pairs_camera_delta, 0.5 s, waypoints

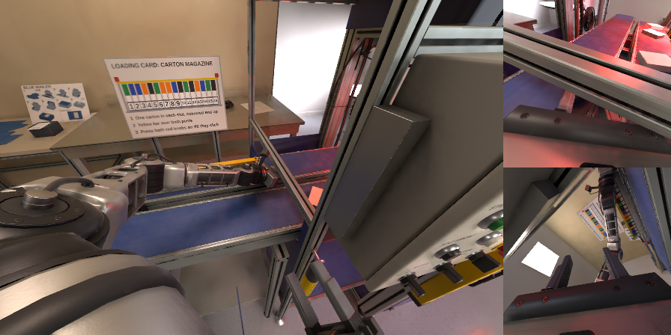R 90 182 283, -41 -74 53, -47 67 58, 57. L 128 19 714, 74 -4 67, 56 59 -58, 36. Base. Head 36 38. Camera 1372, 0 -79 -61

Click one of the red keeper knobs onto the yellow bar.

L: position x=+0 y=+0 z=+0 rotation rx=+0.0 ry=+0.0 rz=+0.0 grip=-26 | base forward=+0 left=+0 turn_left=+0.0 | head pan=-0.1 tilt=+0.0
